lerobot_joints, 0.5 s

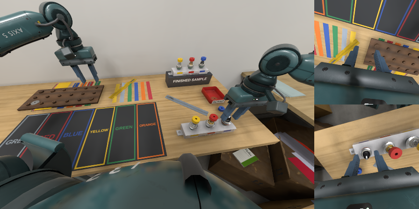R joints 98 48 -90 111 100 -92 39, 415 -180 76, -3 5 -100, -40 92 6, 40. L joints 125 73 -110 100 -78 101 -128, 417 404 142, 1 -1 -100, -42 91 -1, 43. Torso joints 254. Base. Head 15 45. Camera 108 21 384, 68 18 -71, 26 -97 0
{"right_j1.pos": 98.3, "right_j2.pos": 48.5, "right_j3.pos": -89.9, "right_j4.pos": 111.1, "right_j5.pos": 100.4, "right_j6.pos": -92.2, "right_j7.pos": 39.5, "right_grip.pos": 37, "left_j1.pos": 124.6, "left_j2.pos": 72.6, "left_j3.pos": -109.6, "left_j4.pos": 99.7, "left_j5.pos": -77.6, "left_j6.pos": 101.0, "left_j7.pos": -128.3, "left_grip.pos": 39, "t1.pos": 253.6, "forward.pos": 0.0, "left.pos": 0.0, "turn_left.pos": 0.0, "pan.pos": 14.9, "tilt.pos": 45.0}

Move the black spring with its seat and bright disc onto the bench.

{"right_j1.pos": 96.1, "right_j2.pos": 48.8, "right_j3.pos": -90.9, "right_j4.pos": 111.6, "right_j5.pos": 98.2, "right_j6.pos": -90.2, "right_j7.pos": 39.4, "right_grip.pos": 37, "left_j1.pos": 124.6, "left_j2.pos": 72.6, "left_j3.pos": -109.7, "left_j4.pos": 99.7, "left_j5.pos": -77.6, "left_j6.pos": 101.0, "left_j7.pos": -128.3, "left_grip.pos": 39, "t1.pos": 253.7, "forward.pos": -0.1, "left.pos": 0.0, "turn_left.pos": 0.0, "pan.pos": 14.9, "tilt.pos": 45.0}
